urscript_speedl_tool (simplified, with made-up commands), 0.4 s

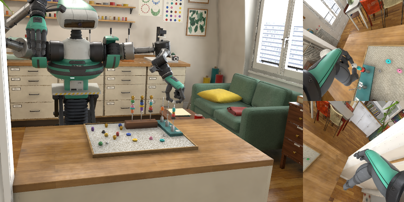R -437 139 1275, 0 100 0, 30 0 -95, 96, tips 15 -12 123, 21 106 124, 4 106 125, -13 107 122, -28 104 102. L 135 391 1493, 0 100 0, -88 0 48, 5, tips 18 -32 106, 18 -61 108, 7 -44 68, -10 -41 60, -21 -41 54. Base. Camera 563, 1 25 97, 100 -5 0

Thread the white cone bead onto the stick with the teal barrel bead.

right: speedl(in_tool([0.000, 0.000, 0.000, 0.00, 0.00, 0.00]), a=5)
right: rq_move(0)
right: set_thumb([0.000, 0.000, 0.000])
right: set_index([0.000, 0.000, 0.000])
right: set_middle([0.000, 0.000, 0.000])
right: set_ring([0.000, 0.000, 0.000])
right: set_little([0.000, 0.000, 0.000])
left: speedl(in_tool([-0.001, 0.000, 0.037, 0.00, -0.02, 0.00]), a=5)
left: rq_move(251)
left: set_thumb([0.000, 0.000, 0.000])
left: set_index([0.000, 0.000, 0.000])
left: set_middle([0.000, 0.000, 0.000])
left: set_ring([0.000, 0.000, 0.000])
left: set_little([0.000, 0.000, 0.000])
set_base([0.000, 0.000, 0.000])
